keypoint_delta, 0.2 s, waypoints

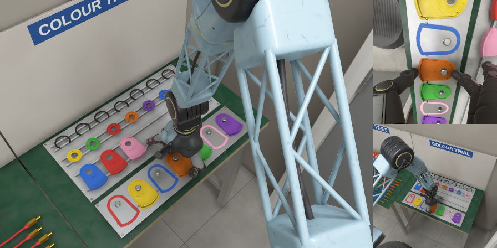R 37 928 525, 0 100 0, -68 0 73, 77, tips 0 -51 176, 30 112 166, 0 49 177, -30 112 167. Camera 951, 5 81 58, 100 -6 0

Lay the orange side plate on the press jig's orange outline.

R500499500497499504503499497t500499500i500500500m500500501r500500500
